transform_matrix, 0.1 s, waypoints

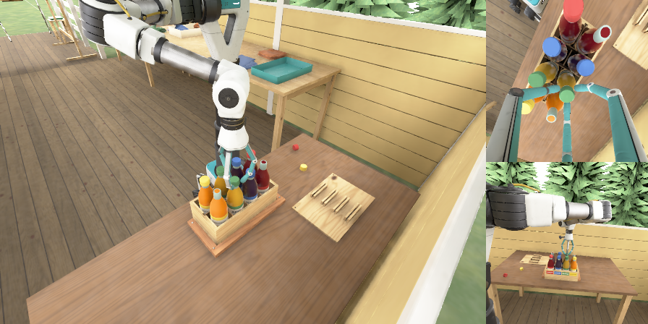R 586 -323 211, 2 1 -100, 99 13 2, 35, tips 0 -23 199, 21 12 200, -21 12 199. Base. Camera 1005 -591 721, -62 44 -66, 57 82 2
matrix: -0.130 0.991 0.024 0.586 0.992 0.130 0.006 -0.323 0.003 0.024 -1.000 0.211; gripper: 0.035; thumb: 0.000 -0.023 0.199; index: 0.021 0.012 0.200; middle: -0.021 0.012 0.199
base: 0.000 0.000 0.000

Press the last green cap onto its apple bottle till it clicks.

matrix: -0.130 0.992 0.004 0.586 0.992 0.130 -0.001 -0.323 -0.002 0.003 -1.000 0.235; gripper: 0.038; thumb: 0.000 -0.025 0.199
